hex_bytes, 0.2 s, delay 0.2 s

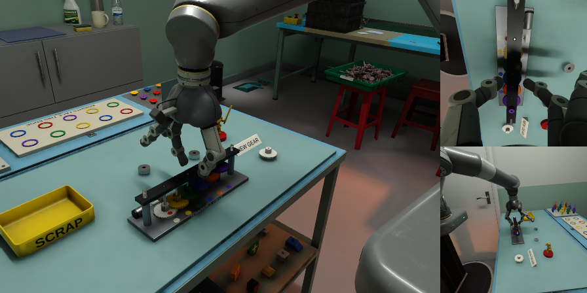R -47 385 622, -2 100 2, -74 -3 68, 38, tips 0 -32 176, 30 122 159, 0 29 178, -30 124 157. Base. Camera 493, 1 49 87, 100 -3 0

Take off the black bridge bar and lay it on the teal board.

80A8038187EA7FB7DBDD280089C801800800800800772801800800800800800800
